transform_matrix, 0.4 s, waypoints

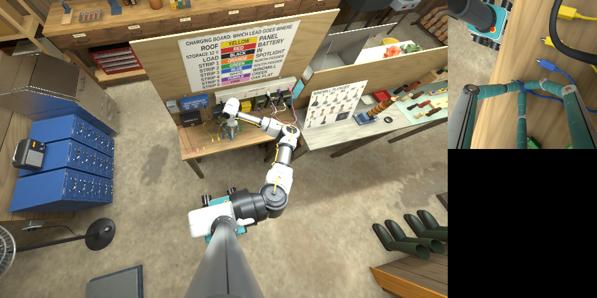R 519 -194 20, -28 5 -96, 95 -16 -28, 9, tips 0 -11 198, 11 4 199, -10 5 199. Base. Camera 39 -21 1048, 36 -9 -93, -24 -97 0
matrix: 0.170 0.946 -0.277 0.519 0.985 -0.163 0.049 -0.194 0.001 -0.281 -0.960 0.020; gripper: 0.009; thumb: 0.000 -0.011 0.198; index: 0.011 0.004 0.199; middle: -0.010 0.005 0.199
base: 0.000 0.000 0.000

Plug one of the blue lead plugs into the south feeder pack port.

matrix: 0.292 0.882 -0.370 0.481 0.956 -0.268 0.115 -0.209 0.002 -0.388 -0.922 0.017; gripper: 0.000; index: 0.006 0.004 0.198; middle: -0.006 0.004 0.198
